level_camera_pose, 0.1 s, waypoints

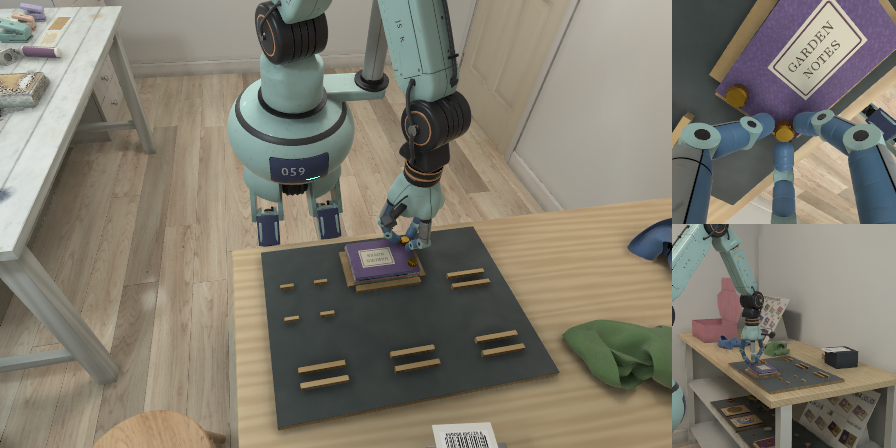R 153 559 508, -1 100 0, -38 -1 93, 19, tips 0 -18 146, 16 9 147, -15 9 147. Base. Camera 615, 3 72 69, 100 -4 0
R538640377499600500462499593019t500500500i500500500m500500500 B500500500

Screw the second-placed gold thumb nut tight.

R538640377499600500473499596013t500504501i495497500m505498500
